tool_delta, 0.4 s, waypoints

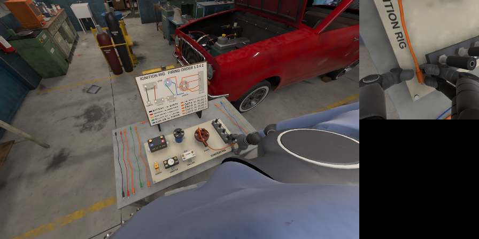R 411 882 428, -18 94 28, 0 -29 96, 21, tips 0 -22 157, 15 21 158, -15 22 160. Base. Camera 1726, 0 79 62, 100 0 0

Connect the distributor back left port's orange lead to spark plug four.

R501500502500500500514t500491506i500508506m500502501 B500500500
